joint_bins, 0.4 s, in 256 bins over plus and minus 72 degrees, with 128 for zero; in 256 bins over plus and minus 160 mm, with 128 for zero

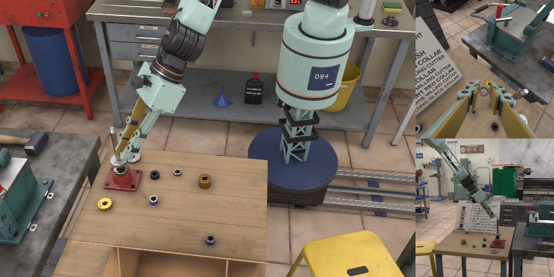R joints 51 44 97 -62 11 -102, 616 -814 232, 21 -54 -82, -94 -33 -3, 26. Torso joints 179. Base. Camera 1429 -724 994, -73 13 -68, 17 99 0

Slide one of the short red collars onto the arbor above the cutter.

128 125 126 116 147 159 0 128 128 128 128
